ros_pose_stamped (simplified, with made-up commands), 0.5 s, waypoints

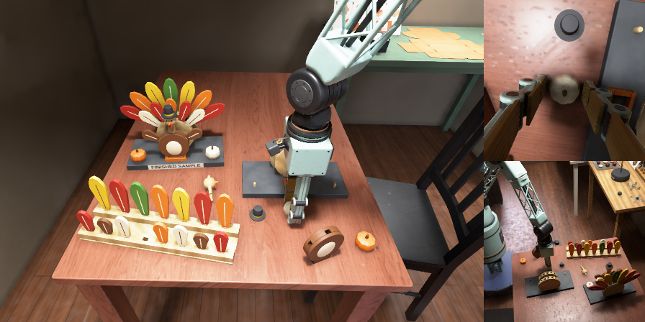R 470 -498 31, 0 0 -100, 3 -100 0, 59. Base. Camera 608 4 616, 0 -76 -65, -100 -1 2
pose: {position: {x: 0.4697, y: -0.4975, z: 0.0306}, orientation: {x: -1.000, y: -0.015, z: 0.000, w: 0.002}}
gripper: {position: 0.0591}
base: {forward: 0.0000, left: 0.0000, turn_left: 0.000}

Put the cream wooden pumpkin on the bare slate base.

pose: {position: {x: 0.4698, y: -0.4977, z: 0.0290}, orientation: {x: -1.000, y: -0.010, z: -0.003, w: -0.001}}
gripper: {position: 0.0331}
base: {forward: -0.0002, left: 0.0000, turn_left: 0.000}
